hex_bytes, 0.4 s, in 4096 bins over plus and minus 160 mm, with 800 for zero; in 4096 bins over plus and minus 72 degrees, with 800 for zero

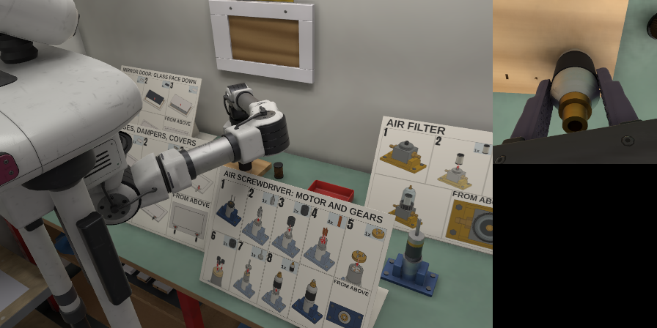R -71 740 1182, 0 100 0, 94 0 -34, 44. Base. Camera 1638, -5 55 84, 100 9 0

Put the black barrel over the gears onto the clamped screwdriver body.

7748E067B8017FC786B1B800800800
